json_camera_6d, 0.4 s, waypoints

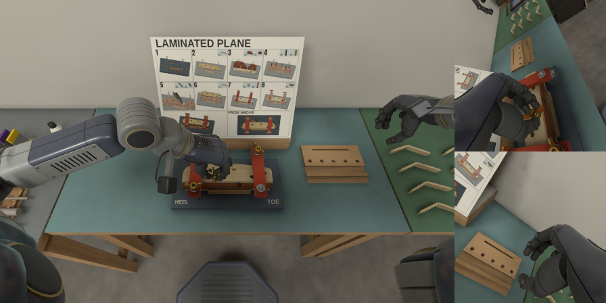R 382 -46 532, 0 54 84, 0 -84 54, 29, tips 14 25 124, 24 69 125, 6 69 125, -10 41 66, -21 40 59. L -31 57 545, 0 54 84, -97 20 -13, 8, tips 14 -33 124, 25 -58 126, 5 -55 125, -10 -43 56, -22 -42 51. Base. Head 0 57. Camera 666, 0 -54 -84
{"right": {"position": [0.382, -0.046, 0.532], "rotation": [-1.000, -0.005, 0.001, 0.005, -0.842, 0.539], "gripper": 0.029, "thumb": [0.014, 0.025, 0.124], "index": [0.024, 0.069, 0.125], "middle": [0.006, 0.069, 0.125], "ring": [-0.010, 0.041, 0.066], "little": [-0.021, 0.040, 0.059]}, "left": {"position": [-0.031, 0.057, 0.545], "rotation": [0.244, 0.814, -0.527, -0.970, 0.203, -0.134], "gripper": 0.008, "thumb": [0.014, -0.033, 0.124], "index": [0.025, -0.058, 0.126], "middle": [0.005, -0.055, 0.125], "ring": [-0.010, -0.043, 0.056], "little": [-0.022, -0.042, 0.051]}, "base": [0.000, 0.000, 0.000], "head": [0.002, 0.999]}

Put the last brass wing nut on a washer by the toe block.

{"right": {"position": [0.382, -0.046, 0.532], "rotation": [-1.000, -0.005, 0.000, 0.004, -0.842, 0.539], "gripper": 0.030, "thumb": [0.014, 0.024, 0.124], "index": [0.024, 0.069, 0.125], "middle": [0.006, 0.069, 0.125], "ring": [-0.010, 0.041, 0.066], "little": [-0.021, 0.040, 0.059]}, "left": {"position": [0.051, 0.063, 0.550], "rotation": [0.508, 0.727, -0.462, -0.861, 0.428, -0.273], "gripper": 0.000, "thumb": [0.016, -0.050, 0.118], "index": [0.022, -0.047, 0.122], "middle": [0.005, -0.050, 0.122], "ring": [-0.010, -0.044, 0.055], "little": [-0.022, -0.042, 0.051]}, "base": [0.000, 0.000, 0.000], "head": [0.002, 0.999]}
